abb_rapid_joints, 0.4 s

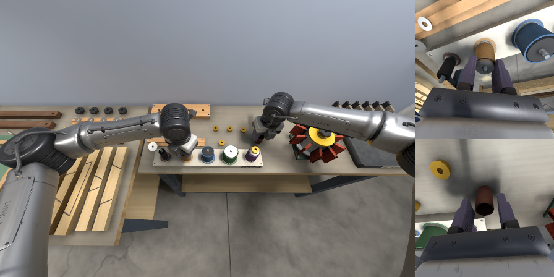R joints 93 41 -110 97 -90 72 -129, 541 -222 910, 0 0 -100, 8 -100 0, 42. L joints 79 31 -85 112 81 -93 50, 456 85 953, 0 0 -100, -51 -86 0, 30. Torso joints 398. Base. Head 0 61. Camera 226 0 1450, 49 0 -87, 0 -100 0
T_ROB_R: MoveAbsJ [93.4,41.3,-110.0,97.5,-89.9,72.2,-129.0], vmax, fine, tool0;
T_ROB_R: g_MoveTo 42.2;
T_ROB_L: MoveAbsJ [78.7,30.8,-84.6,112.0,80.9,-93.4,50.0], vmax, fine, tool0;
T_ROB_L: g_MoveTo 29.6;
Set_torso [398.1];
Set_base [0.0,0.0,0.0];
Set_head [0.0,60.8];

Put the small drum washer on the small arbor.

T_ROB_R: MoveAbsJ [92.1,40.8,-111.0,96.8,-90.9,70.4,-128.8], vmax, fine, tool0;
T_ROB_R: g_MoveTo 25.2;
T_ROB_L: MoveAbsJ [78.4,30.9,-84.8,112.0,80.5,-93.1,50.0], vmax, fine, tool0;
T_ROB_L: g_MoveTo 44.6;
Set_torso [399.8];
Set_base [0.0,-0.1,0.0];
